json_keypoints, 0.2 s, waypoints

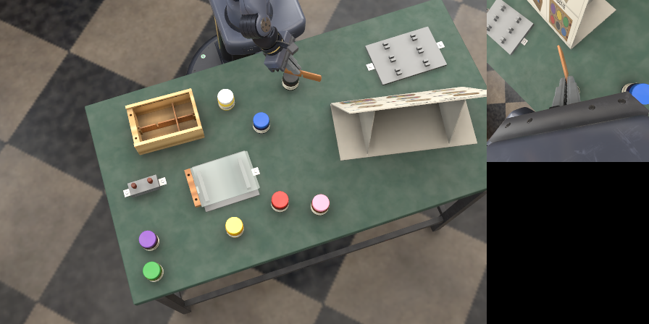R 376 54 130, 31 45 -83, 81 -58 -1, 3. Base. Camera 1132 -274 1652, -33 6 -94, 30 95 -5
{"arm": {"points": [338.8, 0.1, 230.2, 367.0, 61.0, 130.1, 385.6, 47.8, 129.9]}, "base": [0.0, 0.0, 0.000]}

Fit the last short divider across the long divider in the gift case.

{"arm": {"points": [340.9, -54.4, 237.1, 371.0, 4.4, 136.4, 387.1, -7.4, 136.3]}, "base": [-0.1, -0.2, 0.000]}
